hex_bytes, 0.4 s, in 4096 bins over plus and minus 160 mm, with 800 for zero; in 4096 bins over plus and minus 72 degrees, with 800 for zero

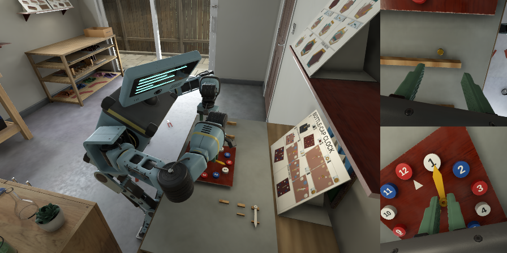R 96 655 653, -1 100 -2, -54 -2 -84, 13. L 82 654 926, 0 100 1, -91 -1 42, 60. Base. Camera 1606, -1 59 81, 100 3 0

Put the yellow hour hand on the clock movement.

6156BD8A18057FB64FEFA800800800800800800743800800800
